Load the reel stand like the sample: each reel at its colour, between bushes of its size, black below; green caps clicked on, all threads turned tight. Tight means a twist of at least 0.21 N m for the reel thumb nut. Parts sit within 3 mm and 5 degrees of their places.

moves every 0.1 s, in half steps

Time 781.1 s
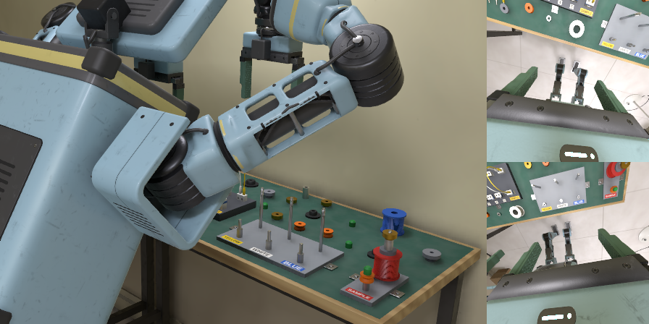C518 R514565545500600500576500435110e546536480 L454583584501600500577499436110e393541630

hold
R500502500 L500502500
Re502494498 Le500496502
Re503488496 L500502500e500488502
Re503482495 Le498482502
Re503480495 Le498482502
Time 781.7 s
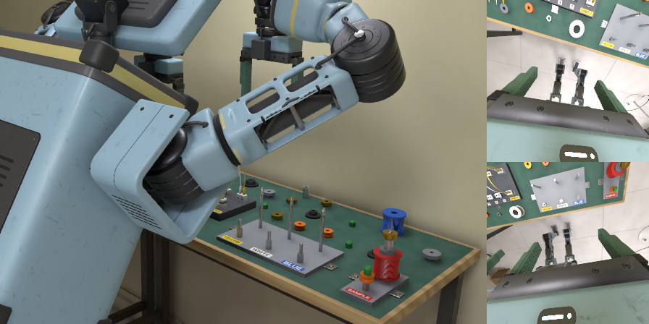C518 R514566545500600500576500435110e547534479 L454583584501600500577499436110e392539630

Re504478493 Le498478502
Re503478495 L500500500e498480502
R500500500e501480494 Le498482502
Re501486496 L498500500e498486500
R500498500
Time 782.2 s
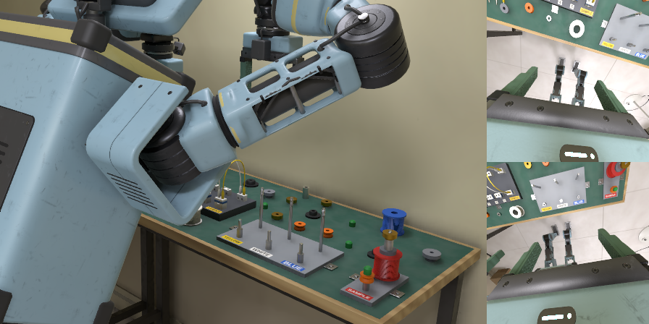C518 R514566545500600500576500435110e547529478 L454583584501600500577499436110e392534630

R500498500
hold
hold
hold
hold
B506502498
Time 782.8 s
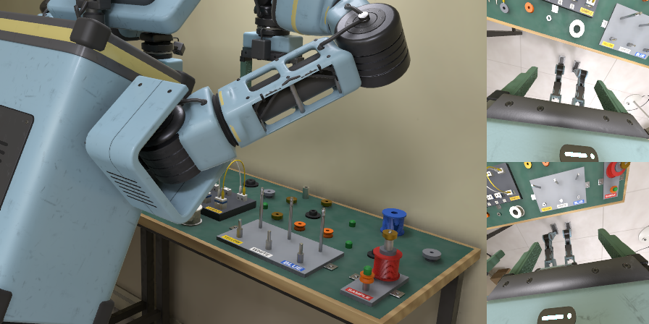C518 R514565545500600500576500435110e547528478 L454583584501600500577499436110e392534630

B519506493
B534511488
B543514486
R504504509 B543515486
B535512488
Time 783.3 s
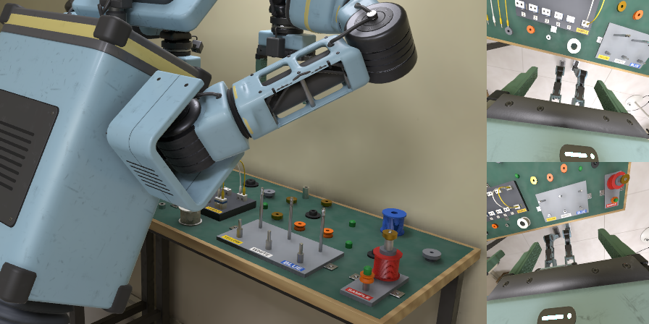C518 R523566558500600500573500432110e553528489 L464584600501600499574499433110e404534647

B519506493
L498496491
hold
hold
hold
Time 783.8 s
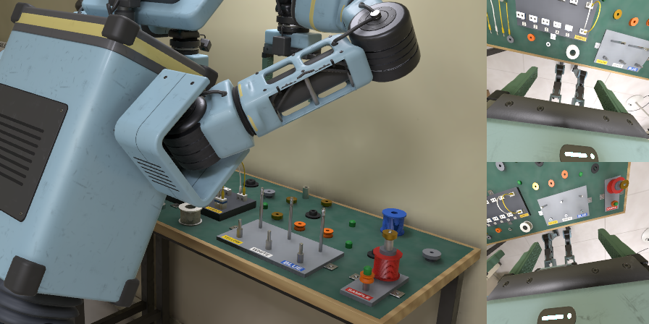C518 R525565560500600500573500431110e555528492 L467583602501600500573499432110e408534652

hold
hold
hold
hold
hold
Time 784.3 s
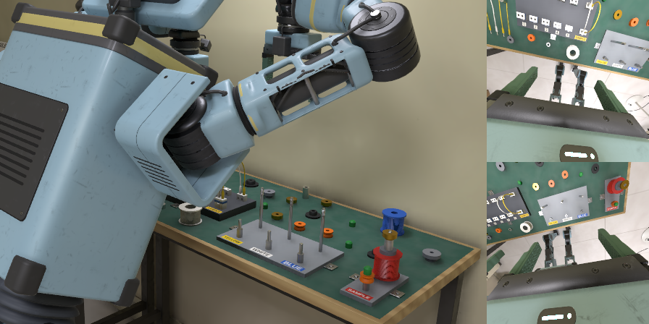C518 R525565560500600500573500431110e555528492 L467583603501600500573499432110e407534652

R502502500500500500460
R510514500498502502460
R523530498495504503460
R541552498495506507460
R556572497492510509460
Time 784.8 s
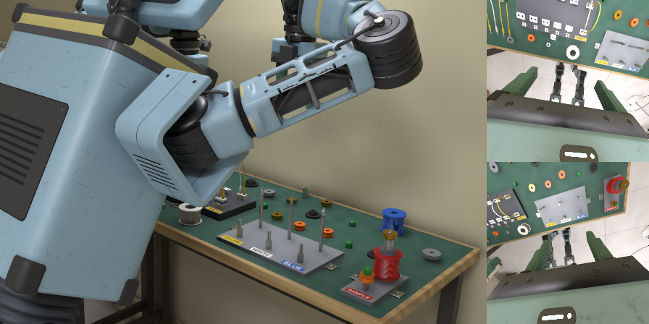C518 R530572560497600497571500429061e557533491 L467583603501600500573499432110e407534652

R564582498490510508468e519546485
R564582498492510509500e515540489
R564582498492510511500
R564584498492512511500
R564584498492512511500
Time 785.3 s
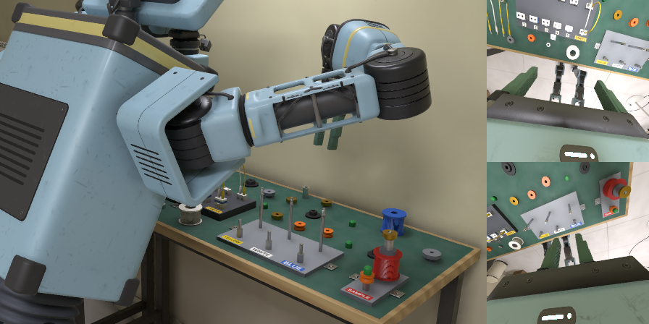C518 R547594560487599490563500423029e561545489 L467583603501600500573499432110e407534652

R564582498492510511500
R562582498492510509500e507534514
R561584500492510509500e507534518
R559586500492510511500e505536525
R557586499492512511500
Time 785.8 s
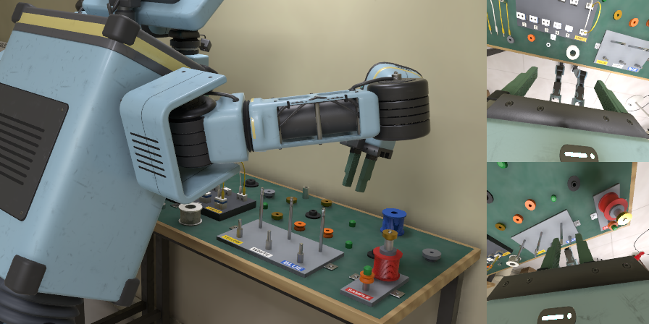C518 R564617559475595484556500417029e563556493 L467583603501600500573499432110e407534652

R555588499494512511500
R551588500494510511500
R539580500494508509500
R527570499495508507500
R516550501497506505500
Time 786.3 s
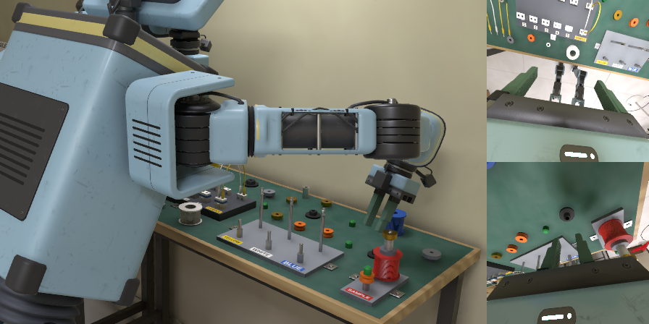C518 R575639558464591480548500412029e563568502 L467583603501600500573499432110e408534652

R506530501499504504500
R502514500
hold
hold
hold
hold
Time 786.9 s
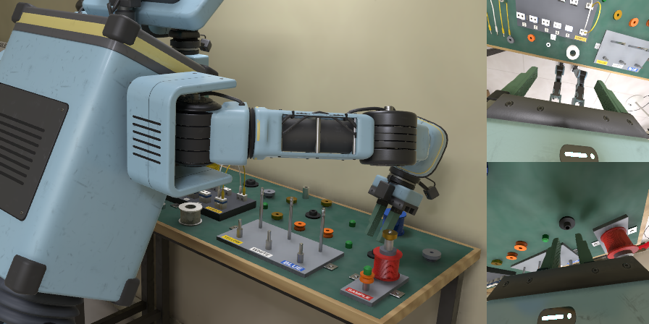C518 R576643558462591481546500411029e563571504 L467583603501600500573499432110e408534652

R500508498
R500520498
R502532498
R502536498e498512510
R500530498
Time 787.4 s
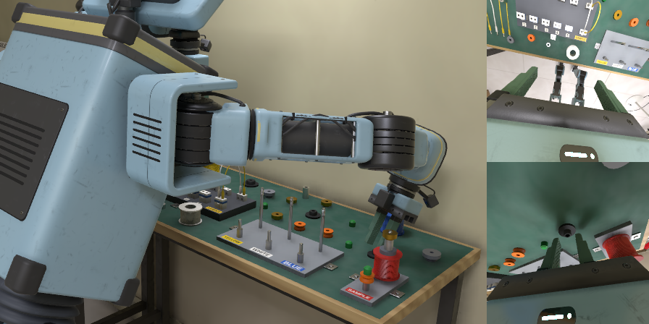C518 R577649558462591481546500411029e563573505 L467583603501600500573499432110e408534652

R500518500
hold
hold
R500500498500500500471
hold
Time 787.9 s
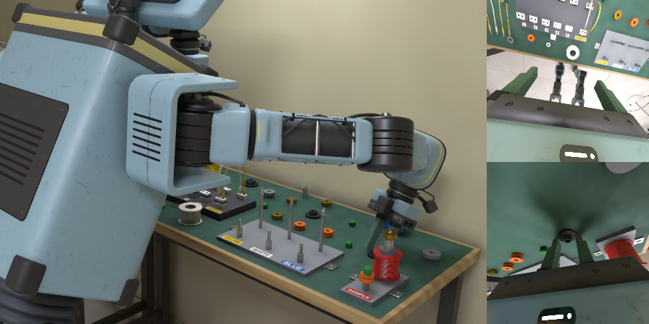C518 R577651558462591481546500411022e563574505 L467583603501600500573499432110e407534652

hold
hold
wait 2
R500488500
R496470501
R484444501
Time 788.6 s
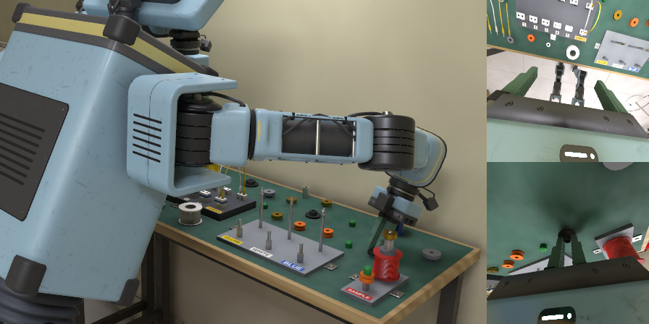C518 R576649558462591481546500411014e563573504 L467583603501600500573499432110e408534652

R467428500
R451422498
R444424497e503460466
R440428496e501460474
R437432498
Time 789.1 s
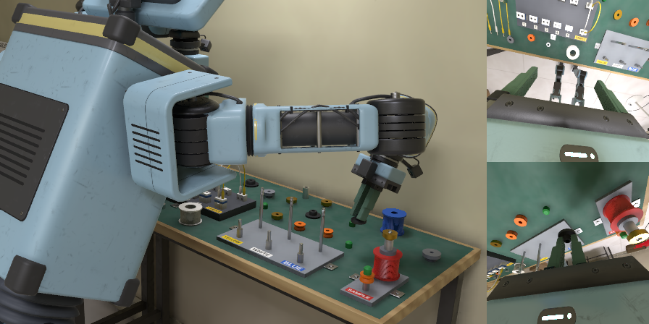C518 R566631557463591481546500411014e564562496 L467583603501600500573499432110e408534652

R441444498
R452458497
R468476498
R482492500
R492500500
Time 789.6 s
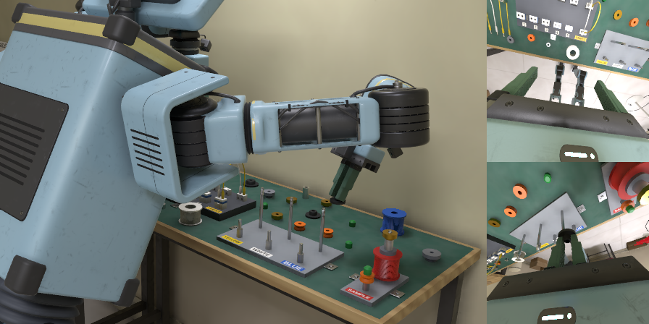C518 R553620557462591481546500411014e564558492 L467583603501600500573499432110e408534652

hold
hold
R484504499
R470508496
R468508496
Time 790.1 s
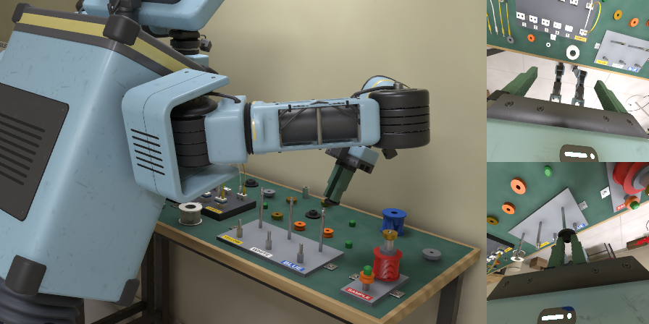C518 R549620557462591481546500411014e564559492 L467583603501600500573499432110e408534652

R474506497
R486506497
R496508499
R500510500
R500512500
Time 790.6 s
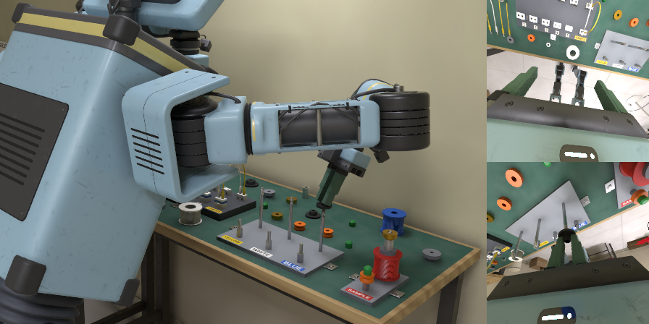C518 R546622556462591481546500411014e564560491 L467583603501600500573499432110e408534652

R500512500
R500510500
R500506500
hold
hold
hold
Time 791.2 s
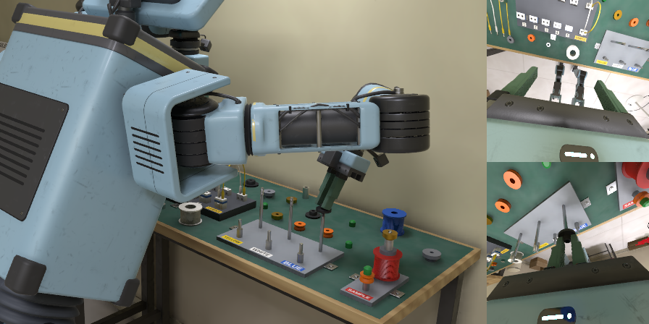C518 R546625556462591481546500411014e564561491 L467583603501600500573499432110e408534652

R500508502
R500516502
R500522500e500504508
R500520500e500498502
R500510500e500502500
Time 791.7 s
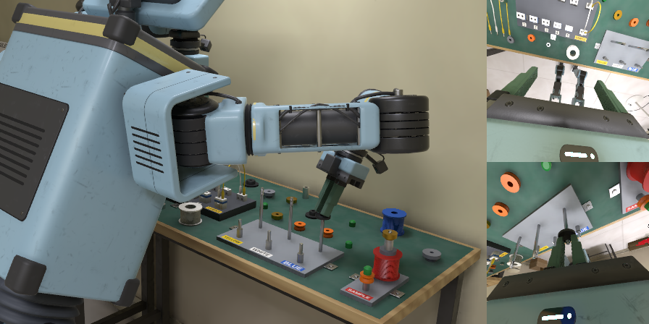C518 R546629556462591481546500411014e564561492 L467583603501600500573499432110e408534652

R500504500e500500500
Re500500500
hold
R500502500
R500518500
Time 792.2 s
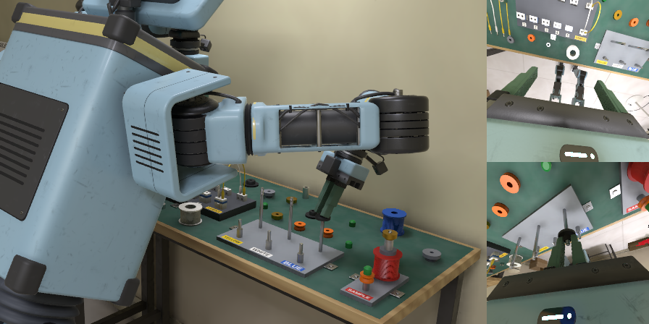C518 R546629556462591481546500411014e564562492 L467583603501600500573499432110e408534652

R500538500
R500560500
R500572500
R500566500
R500548500
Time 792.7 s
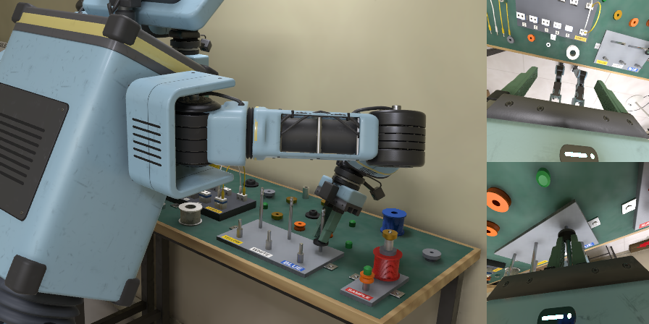C518 R546645556462590481546500411014e564569495 L467583603501600500573499432110e407534652

R500532500
R500522500
R500512500
hold
hold
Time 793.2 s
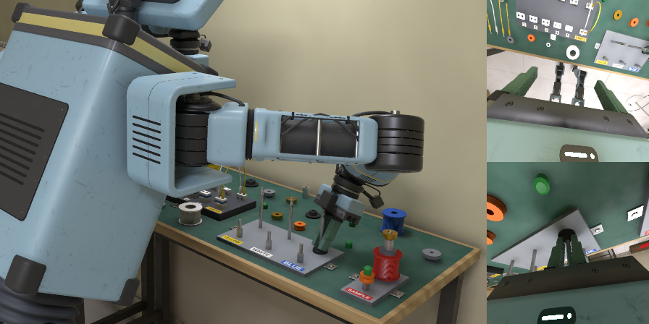C518 R546649556462591481546500411014e564571496 L467583603501600500573499432110e408534652

R500502502500500500512 L502506519500500500462
R500498502 L506514540
R500482500e501486496 L511524569
R500460500500502500500e501474494 L515532591
R500428500500506500500 L516534603
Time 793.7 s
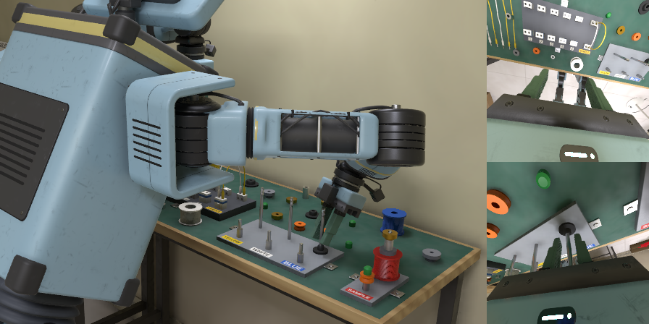C518 R546643557462591481545500411026e564568495 L470589619501600499573499432072e403540656

R500404502500510500509 L518536605502500502500
R500396512500514500500 L518536605
R500410529498516500500 L518536605e486528509
R502456562498514500500 L517536607e493524507
R502504594500514502500e493500584 L518538605e499522506
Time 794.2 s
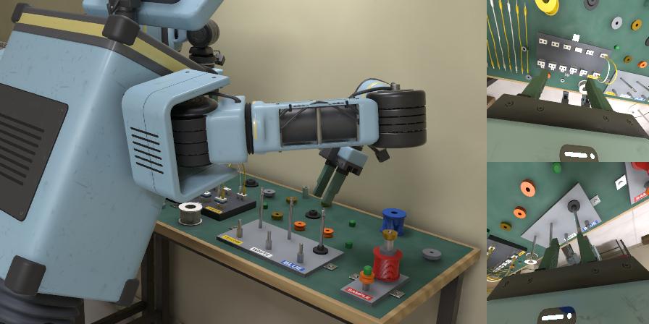C518 R546623563461591485534500406035e564560496 L474597645499600500573500432072e399549659

R503532609500512502500e488514602 L520538606e505520507
R505538609500512500500e480520602 L520538606
R503540607500512500500 L518540604
R503540607502512500500 L517542599
R504540605502512498500 L515542587
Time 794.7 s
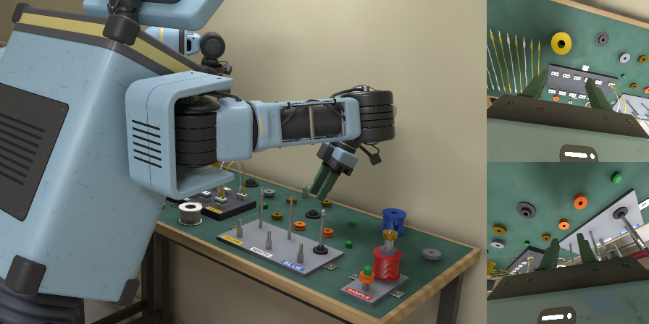C518 R547632592458590490524500403035e558566524 L479608673499600500573500432072e403555659

R504540603500512498500 L515538570
R503542588500512498500 L511530547
R502544572502510498500 L507524524
R504540544502508498500 L504512509
R502532519500506500500 L502504502
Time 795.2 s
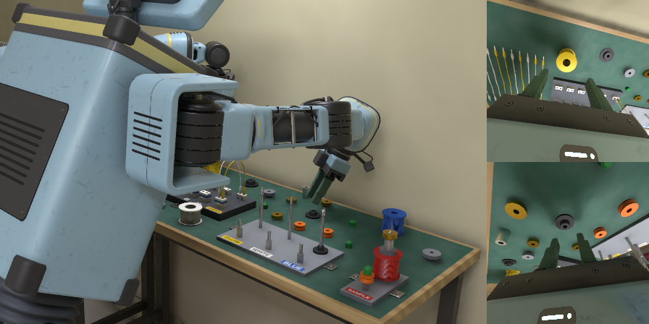C518 R548643613458591494513500401035e543576546 L481616685500600500573500432072e408560659

R503520505
hold
hold
hold
R500514500
R500530500
